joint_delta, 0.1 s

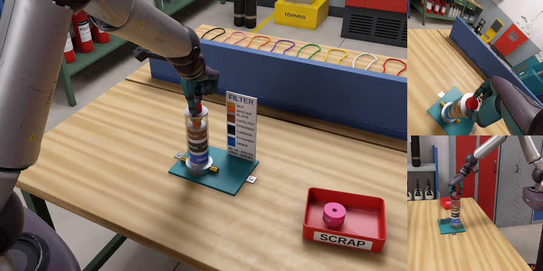R joints 10 32 21 97 5 18 -26, 605 110 205, -1 0 -100, 90 44 -1, 13, tips 13 26 124, 16 65 125, 7 44 64, -10 41 57, -22 41 52. Torso joints 712. Base. Camera -23 -532 762, 58 57 -59, 68 -73 -5

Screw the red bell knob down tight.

R219468204530401465888487t505520494i502482494m500500499r499500500l500500500 T499 B500500500
